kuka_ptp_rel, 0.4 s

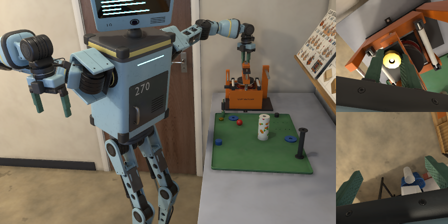R joints 71 138 -40 128 -54 98 -102, 126 -498 1234, 0 1 -100, 97 26 1, 110. L joints 53 102 -63 48 110 -82 -158, 154 844 1049, 0 0 -100, 97 -25 0, 29. Torso joints 506. Base. Camera 1004 -939 1627, -59 68 -43, 77 63 -7

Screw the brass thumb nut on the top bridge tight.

L: PTP_REL {A1 0.17, A2 -0.02, A3 -0.07, A4 0.00, A5 -0.09, A6 -0.02, A7 -3.51}
L: GRIP(17.0)
